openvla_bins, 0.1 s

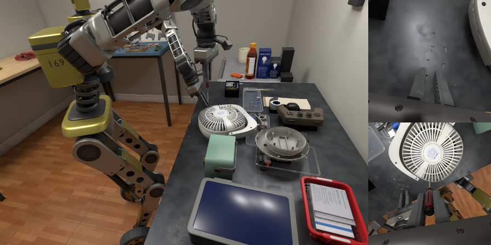R 89 -171 781, 9 81 58, -49 54 -69, 14. L 105 -95 1007, 50 77 39, -27 57 -78, 16. Base. Camera 1271, -8 -82 -57

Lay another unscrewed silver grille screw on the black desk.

128 138 113 131 155 148 1 128 128 128 128 128 128 36 128 128 128
